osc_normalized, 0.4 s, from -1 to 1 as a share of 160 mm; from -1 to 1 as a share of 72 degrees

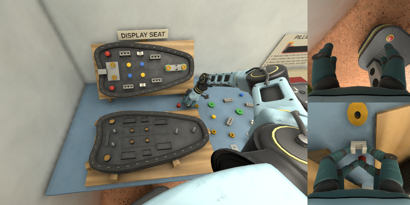R 482 -479 809, 20 28 -94, -81 58 0, 27, tips 19 -22 130, 19 22 131, -19 5 126, -19 -5 126. L 64 318 485, 0 0 -100, 48 -88 0, 112, tips 19 66 131, 19 -66 131, -19 -66 131, -19 66 131. Base. Head -29 50. Camera 119 -38 1452, 56 -31 -77, -48 -88 0

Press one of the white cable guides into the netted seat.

[-0.095, -0.132, 0.447, 0.000, 0.000, 0.000, 0.78, 0.000, -0.032, 0.018, 0.000, 0.045, 0.033, 0.000, 0.042, 0.030, 0.000, -0.042, 0.030, 0.000, 0.000, 0.000, 0.000, 0.000, 0.000, -1.00, 0.000, 0.000, 0.000, 0.000, 0.000, 0.000, 0.000, 0.000, 0.000, 0.000, 0.000, 0.000, 0.000, 0.000, 0.000, 0.000, 0.000]
